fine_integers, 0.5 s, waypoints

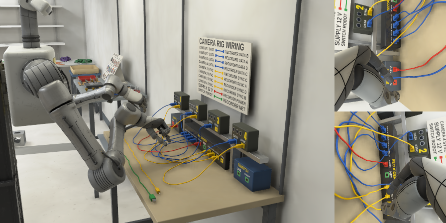R 578 -82 111, 51 -44 -74, 75 65 12, 9, tips 16 32 134, 17 69 135, 7 47 80, -11 43 71. L 594 360 144, 45 45 -77, -71 70 -1, 9, tips 16 -32 134, 17 -69 135, 7 -47 80, -11 -43 71. Base. Camera 57 -1441 652, 35 90 -27, 93 -36 0
57754,-8175,11124,10532,21815,-2451,949,1556,3232,13411,1674,6867,13534,699,4735,8012,-1082,4334,7124,59367,35969,14426,-9624,22840,3385,947,1552,-3222,13439,1667,-6881,13545,686,-4699,8035,-1065,-4336,7123,0,0,0

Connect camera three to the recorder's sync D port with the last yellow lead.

48773,-26866,8863,15718,18859,-3707,966,1583,3227,13461,1653,6916,13541,695,4725,8011,-1085,4373,7054,51551,36701,9558,-14641,20515,5287,942,1569,-3239,13459,1649,-6935,13552,686,-4687,7992,-1063,-4334,7105,-21,-5,4
